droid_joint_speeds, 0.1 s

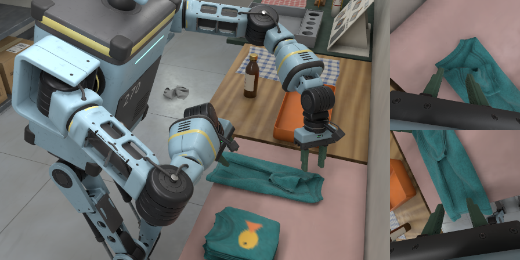R joints 88 24 -96 124 -138 68 -58, 365 32 894, 30 42 -86, -20 -85 -49, 45. L joints 106 19 -111 67 98 -57 -5, 605 104 869, 12 -17 -98, -79 -62 1, 45. Torso joints 468. Base. Camera 599 -904 1703, -28 75 -60, 94 35 0

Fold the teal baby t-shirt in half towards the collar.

[0.17, -0.05, 0.04, -0.25, 0.31, 0.11, 0.35, 0.59, -0.01, 0.03, 0.03, -0.03, 0.02, 0.00, -0.16, 0.59, -0.001, 0.000, 0.000, 0.00]
